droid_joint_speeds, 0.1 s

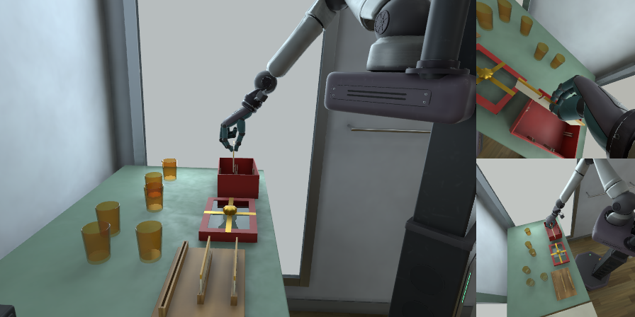R joints 33 67 40 106 -66 5 -4, 504 90 969, -7 -4 -100, 61 79 -8, 0, tips 16 43 123, 22 56 123, 4 55 121, -10 40 66, -22 39 60. Torso joints 909. Base. Camera -215 745 1210, 70 -66 -28, -68 -73 3

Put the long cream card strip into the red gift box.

[0.36, 0.44, 0.34, -0.38, 0.21, 0.47, -0.76, 1.00, 0.000, 0.000, 0.000, 0.000, 0.000, 0.000, 0.000, 0.000, 0.000, 0.000, 0.000, 0.000, 0.000, 0.000, 0.000, 0.000, 0.000, 0.000, 0.00]
